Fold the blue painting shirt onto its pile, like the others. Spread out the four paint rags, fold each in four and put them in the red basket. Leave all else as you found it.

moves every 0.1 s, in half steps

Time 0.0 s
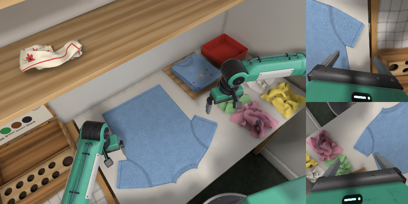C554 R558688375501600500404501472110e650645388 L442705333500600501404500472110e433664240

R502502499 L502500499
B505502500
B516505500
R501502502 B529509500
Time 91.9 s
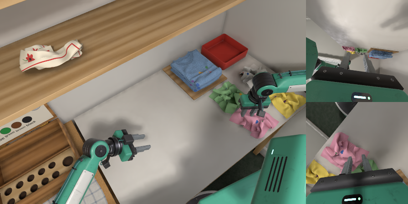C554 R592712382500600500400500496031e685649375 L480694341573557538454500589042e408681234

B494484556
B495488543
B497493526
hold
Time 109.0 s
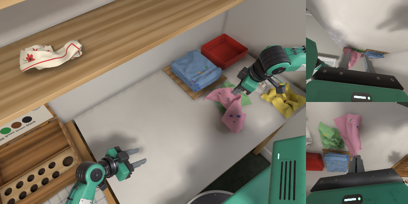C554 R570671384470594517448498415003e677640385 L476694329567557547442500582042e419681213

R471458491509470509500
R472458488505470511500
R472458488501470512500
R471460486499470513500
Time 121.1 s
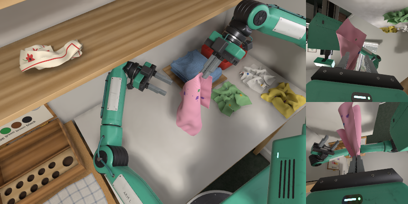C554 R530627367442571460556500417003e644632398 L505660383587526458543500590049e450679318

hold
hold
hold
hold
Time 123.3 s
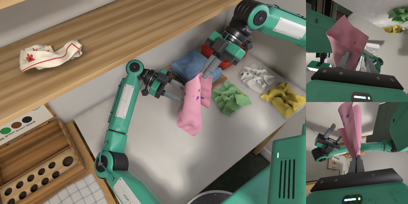C554 R530627367442571460556500417003e644632398 L520664377587526458543500590049e449686316

L502502496
hold
L499500496500500500489
hold
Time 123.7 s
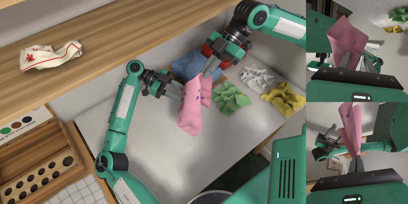C554 R530627367442571460556500417003e644632398 L521664376587526458543500590038e449686316

hold
L499502498
L499502498500500500488
hold
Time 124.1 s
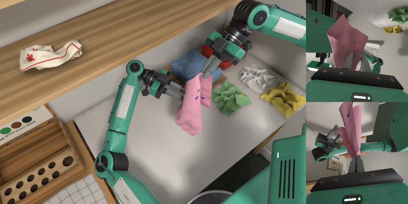C554 R530627367442571460556500417003e644632398 L520664376587526458543500590026e449687316

hold
hold
L500500497502500499490
L500500497502500499490
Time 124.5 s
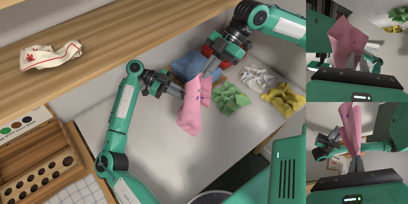C554 R530627367442571460556500417003e644632398 L520664376587526458543500590016e449687316

L499502496500500500497
L499502496
hold
L500500497500500500495
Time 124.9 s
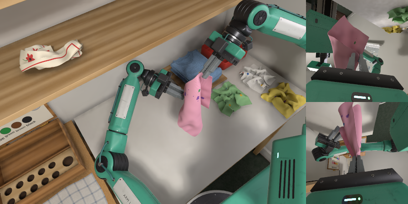C554 R530627367442571460556500417003e644632398 L520664376587526458543500590013e449687316

hold
hold
hold
L499502498500500500497
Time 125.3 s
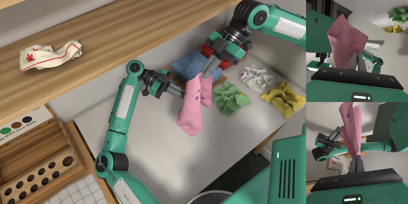C554 R530627367442571460556500417003e644632398 L520664376587526458543500590002e449687316

hold
L500500497500500500506
hold
L499500496502500499495
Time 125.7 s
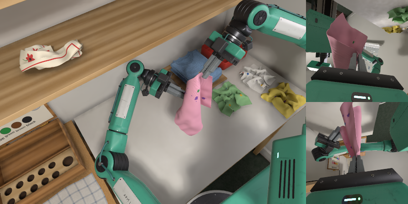C554 R530627367442571460556500417003e644632398 L521664376587526458543500590004e449687316

hold
hold
hold
hold
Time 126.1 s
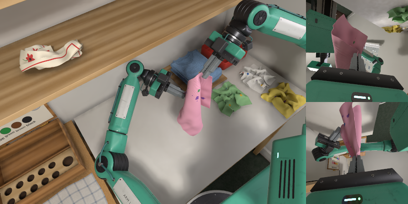C554 R530627367442571460556500417003e644632398 L520664376587526458543500590002e449687316

hold
hold
hold
hold
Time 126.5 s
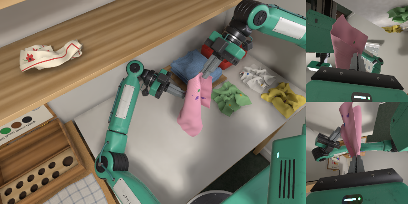C554 R530627367442571460556500417003e644632398 L520664376587526458543500590002e449687316

hold
hold
hold
hold
hold
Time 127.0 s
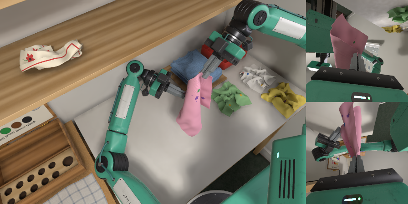C554 R530627367442571460556500417003e644632398 L520664376587526458543500590002e449687316

R502504499501500502500 L494500495502496503500
R501506502e503498498 L486498490505492507500
R502510503505500504500 L476496483508486511500
R501514504508500504500 L469494480509480513500
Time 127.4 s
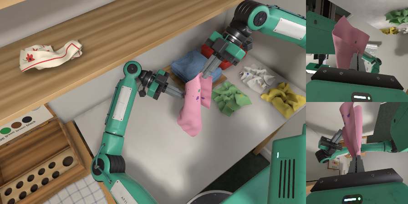C554 R530628368441570461556502417003e646632397 L518664375588531464538499592002e445686313

R500518507508500504500 L463494479512478516500
R499520513508500504500 L462494481512478516500e453476450
R500522514508500504500 L462494481512476516500
R499522513508500504500 L465496481511476519500
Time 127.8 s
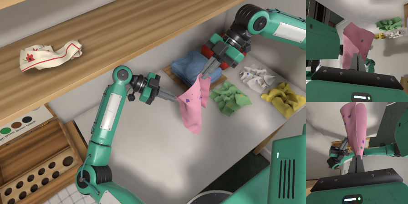C554 R530632371438571465556509418003e648634398 L510662371588544482522495597002e435682302

R496522512508500504500 L466498483511478519500
R498522514511500505500 L464498484513478518500
R496524515509500506500 L465500485512476516500
R494524516509500506500 L466500487512476516500
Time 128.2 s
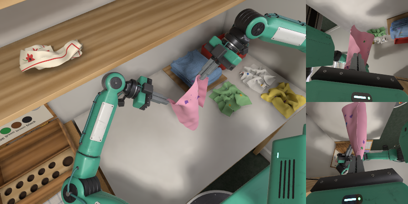C554 R529637374436570470556516419003e650637398 L502662368583556502506488599002e428678292

R494524516508500504500 L469500490513476518500e474474457
R493524515508500504500 L471500491513476518500e476474456
R492526516509500506500 L473502490513476518500e479478456
R492526516509500506500 L473502492513478518500
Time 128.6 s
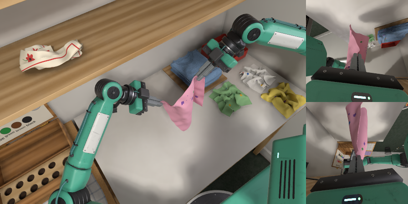C554 R528641378434570473555522420003e651639399 L497662367575564519493480598002e422674282

R490526517511500505500 L475502496510478517500
R488526518511502505500 L476506497508476519500
R485526518512502506500 L476506500508476521500
R485528518513502508500 L476506500508478521500
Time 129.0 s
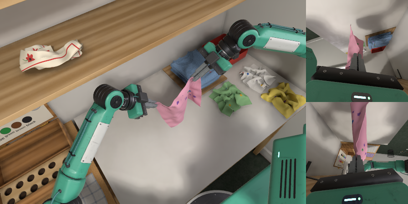C554 R525647382431569480554531421003e651642400 L490663366558572537478470593002e419669275

R485528520515502507500 L474506501508478521500
R485528523515502507500 L473508504508478521500
R483530524515500507500 L470508506508476521500
R483530524513500508500e496508501 L471510508507476520500
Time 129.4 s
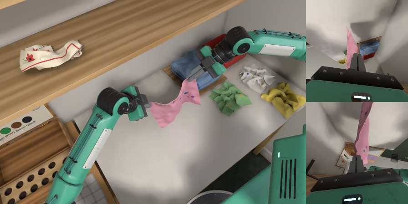C554 R522653388427567487551542425003e651645400 L484664368539578550468461586002e418665271

R481532525512502506500 L470510509508478521500e499478491
R481530528515502507500 L471512511508478521500e500474493
R479530529515502507500 L469510512508478521500
R479532529513502508500 L470514514508478521500
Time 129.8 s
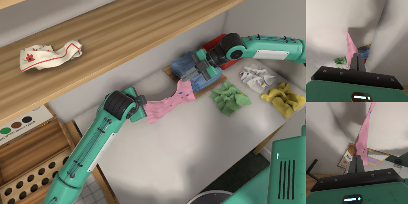C554 R517660394424564494549551429003e650647401 L478666370518579559462451578002e418661269

R476534529513502508500 L470514516508476521500
R475534530515502507500 L473514517507476520500
R476532529513502505500 L476514517507478520500
R478530528512500506500 L477514516507480520500
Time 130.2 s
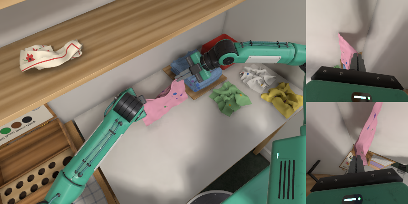C554 R512667401421561501545560434003e648650402 L472669374496577564457441568002e419659271

R482522520509500506500e486506505 L483512514506486515500
R488516514507502503500e492498503 L490508510504490509500
R495508506504502502500
L499500498501498502500
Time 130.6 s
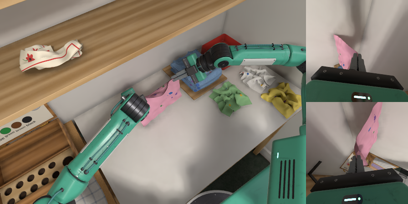C554 R509671404419559504543564437003e646651403 L469671377485574565457436563002e419658273

hold
hold
hold
hold
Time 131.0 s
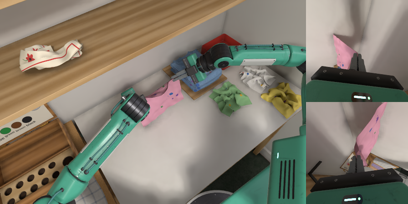C554 R509671404419559505543564437003e646651403 L469670377485574565457436563002e419658274

R500500497 L502502499
hold
R499500496 L503502498
hold
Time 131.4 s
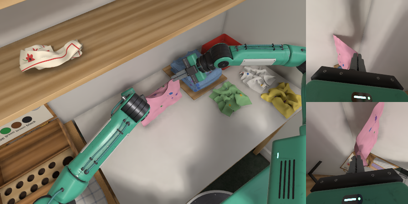C554 R509671404419559505543564437003e646651403 L469671377485574565457436563002e419658274

hold
hold
R502500499
hold
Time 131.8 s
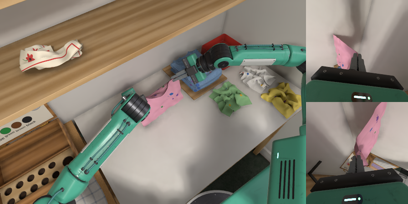C554 R509671404419559504543564437003e646651403 L469671377485574565457436563002e419658274

hold
hold
hold
hold
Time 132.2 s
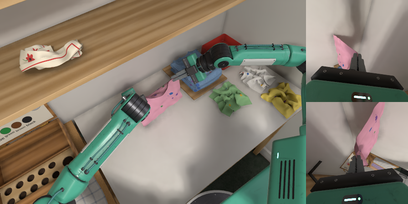C554 R509670404419559504543564437003e646651403 L469671377485574565457436563002e419658274

hold
hold
hold
hold
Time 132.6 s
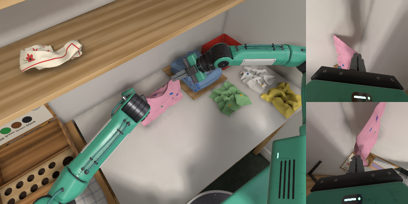C554 R509670404419559504543564437003e646651403 L469671377485574565457436563002e419658274

hold
hold
R504512495 L499508491
R507524493499498498500 L499516481499500498500
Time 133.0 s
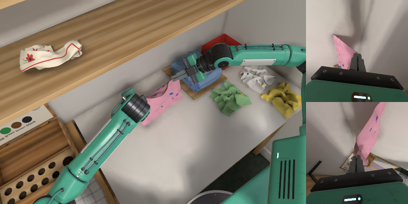C554 R509671404419559505543564437003e646652403 L469671377485574565457436563002e419658273

R511534487499498496500 L502524472497500500500
R513540481500498493500 L507532465494498499500
R519546472500498493500 L516540460494498499500
R525548465500498493500 L520542459494498499500
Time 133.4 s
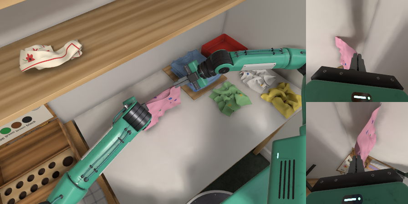C554 R512679400422562503547562437003e648654403 L471678370485576563456438565002e418661269

R526546464500496490500 L523544459493496500500
R525546463500494490500e508500497 L524546461493498500500
R525548463501494487500 L525546463492500499500
R525546463502494486500 L525546463490500497500
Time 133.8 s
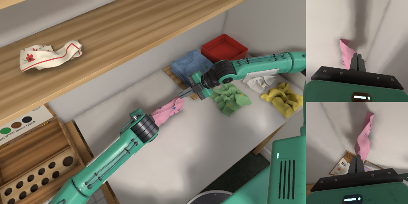C554 R517689393426568500553558439003e651655402 L475687362485580559455442567002e417664268

R525546465502494486500 L525546463489500498500
R523548464501494484500 L525548463490500500500e497510500
R523548464503494483500 L523546464492502499500e500508497
R523548464504494485500 L525546463490502497500e498512497
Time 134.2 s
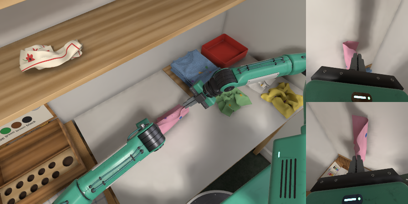C554 R522699386434575499562553442003e650655403 L481697354486584553454447571002e417667267

R525550463502494486500 L525548463490500497500e500514503
R526544464502492486500 L526544464490500497500
R527546462503490483500 L527546462489502498500
R525544463506490481500 L525546463486502498500
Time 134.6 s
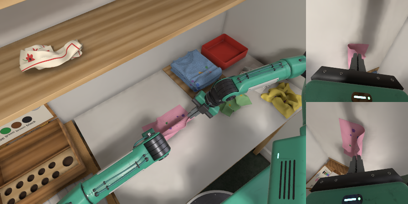C554 R527708379441581497569548446003e649657403 L485705348488587548454452575002e417670268

R525546463508490480500 L527546462485502496500
R525546463508488480500 L527546462484502494500
R527544462508486480500e467488506 L527548459484502494500
R525542463508488480500 L526546460484502494500
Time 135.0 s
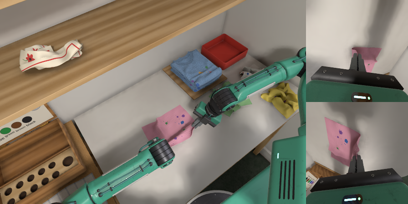C554 R533718370456590497581539456003e644656405 L491716339491593537454464581002e418674269

R526542460509488479500 L527544459484502494500
R527540462509486479500 L528542460485504496500
R527536462509486479500 L527540462483504497500
R526534464509486479500 L525536465483504497500
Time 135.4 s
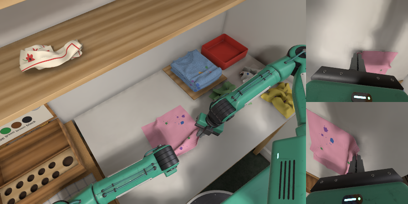C554 R538726362470595500590528466003e635655406 L497725330495596526455475586002e419679271

R519526472507488483500 L519528472485504496500
R514518478506490488500 L514518478489502498500
L508510487
R504504495
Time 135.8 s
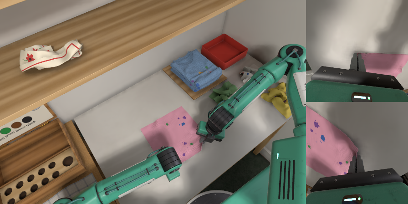C554 R541730358479598503594521474003e628655407 L500729326497598518456482588002e420681273

hold
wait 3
R500502500
hold
hold
